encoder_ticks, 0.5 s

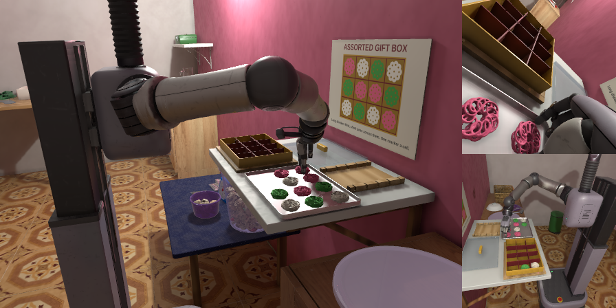R joints 107 41 58 101 -60 -35 -32, 490 -23 24, -1 0 -100, 29 96 0, 29, tips 12 10 105, 12 68 105, 5 36 62, -8 34 55. Torso joints 700. Base. Camera 102 -879 382, 20 93 -32, 97 -22 -4
3267,2512,2710,3192,1368,1654,1681,29,12,10,105,12,68,105,5,36,62,-8,34,55,700,0,0,2048

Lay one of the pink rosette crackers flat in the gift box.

3261,2509,2706,3189,1366,1662,1678,22,12,15,105,12,63,105,5,36,62,-8,34,55,701,0,0,2048
